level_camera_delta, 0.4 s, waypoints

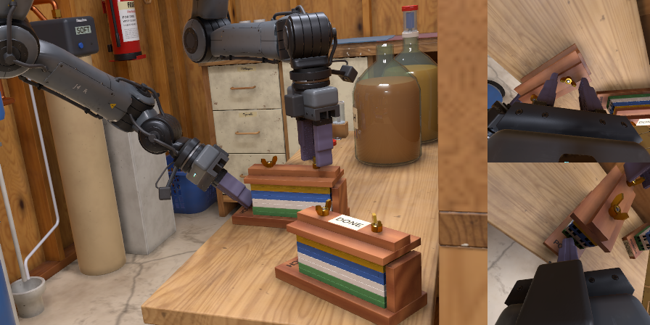R -29 353 1000, 74 66 -15, 32 -53 -78, 0. L 102 264 940, 0 100 0, 40 0 -92, 42. Base. Camera 1111, -3 27 96, 99 10 0

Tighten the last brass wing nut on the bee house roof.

R499505500500500501501 L499500500500390500474
